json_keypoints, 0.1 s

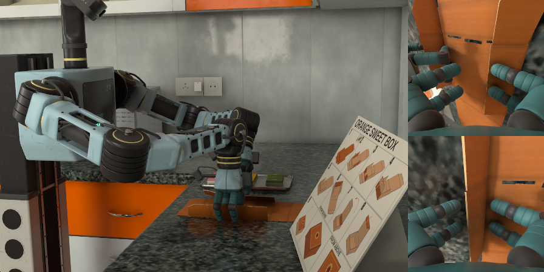R 480 -90 858, 0 -8 -100, 0 100 -8, 36, tips 19 -26 110, 19 26 111, -19 26 111, -19 -27 111. L 480 33 892, 0 -57 -82, 1 82 -57, 36, tips 19 26 110, 19 -26 111, -19 -26 110, -19 26 111. Base. Camera 723 -1339 1283, -23 96 -16, 97 23 -2
{"right": {"points": [479.7, -80.3, 978.1, 480.1, -117.3, 860.6, 480.0, -61.8, 856.3], "thumb": [18.6, -26.0, 110.3], "index": [18.6, 25.9, 110.8], "middle": [-18.6, 26.3, 110.8], "ring": [-18.6, -26.7, 111.0]}, "left": {"points": [479.4, 101.3, 990.5, 480.0, 55.9, 875.9, 479.7, 9.8, 908.0], "thumb": [18.6, 26.1, 110.3], "index": [18.6, -26.2, 110.5], "middle": [-18.6, -26.1, 110.4], "ring": [-18.6, 26.2, 110.5]}, "base": [0.0, 0.0, 0.000]}

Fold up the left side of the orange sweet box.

{"right": {"points": [479.3, -78.3, 970.5, 479.8, -120.1, 853.8, 479.5, -57.8, 848.2], "thumb": [18.6, -26.2, 110.7], "index": [18.6, 35.3, 115.8], "middle": [-18.6, 34.3, 114.8], "ring": [-18.6, -26.0, 110.3]}, "left": {"points": [479.5, 99.1, 987.4, 480.2, 53.4, 872.8, 480.0, 7.1, 905.3], "thumb": [18.6, 26.4, 111.7], "index": [18.6, -26.6, 110.7], "middle": [-18.6, -26.4, 110.5], "ring": [-18.6, 26.5, 110.6]}, "base": [0.0, -0.1, 0.000]}
